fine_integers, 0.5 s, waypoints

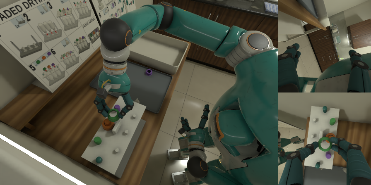R 522 -82 232, 12 38 -92, 95 -32 -1, 31, tips 0 -25 145, 12 22 146, -12 25 146. L 159 -140 45, -31 -94 -12, -40 1 92, 126, tips 0 75 145, 12 -74 147, -12 -74 147. Base. Camera 472 116 630, -8 -56 -82, -100 8 4
52217,-8214,23218,-23262,-16617,-4675,3133,0,-2479,14528,1152,2236,14648,-1151,2494,14642,15883,-14000,4502,15898,-5854,547,12610,0,7514,14544,1151,-7408,14653,-1152,-7408,14653,0,0,0

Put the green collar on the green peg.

57746,-1557,21432,-23443,-16481,-4864,1667,0,-2024,14375,1152,1932,14587,-1151,2061,14566,15890,-13983,4513,15893,-5856,548,12610,0,7516,14544,1151,-7410,14652,-1152,-7410,14652,-1,2,-1
